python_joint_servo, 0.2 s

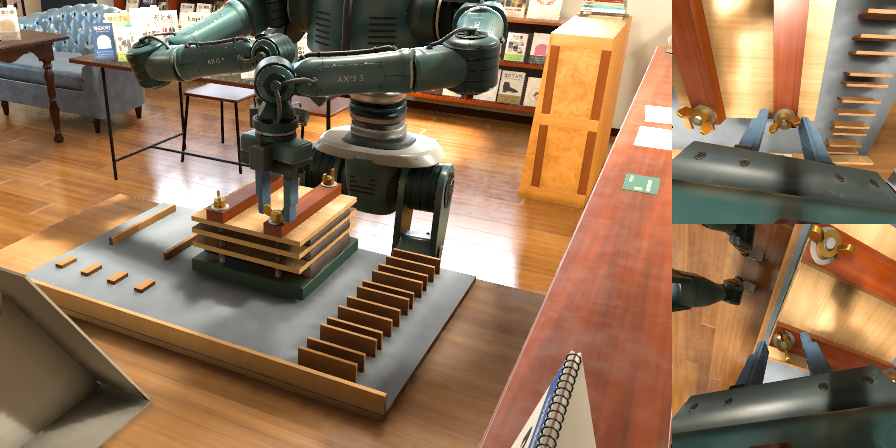R joints 69 26 -78 118 75 -101 144, 347 -52 160, 0 0 -100, 83 56 0, 46. L joints 85 17 -91 75 86 -86 -133, 527 60 161, 0 0 -100, 19 98 0, 44. Torso joints 489. Base. Camera 1404 590 603, -82 -40 -42, -44 90 2
right.servo_j([1.207, 0.451, -1.355, 2.059, 1.301, -1.766, 2.519])
right.gripper.move(0.046)
left.servo_j([1.491, 0.305, -1.593, 1.312, 1.507, -1.502, -2.324])
left.gripper.move(0.044)
torso.move(0.489)
base.move(0.000, 0.000, 0.000)

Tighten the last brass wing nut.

right.servo_j([1.240, 0.455, -1.373, 2.064, 1.327, -1.750, 2.168])
right.gripper.move(0.050)
left.servo_j([1.501, 0.305, -1.596, 1.314, 1.515, -1.503, -1.806])
left.gripper.move(0.050)
torso.move(0.484)
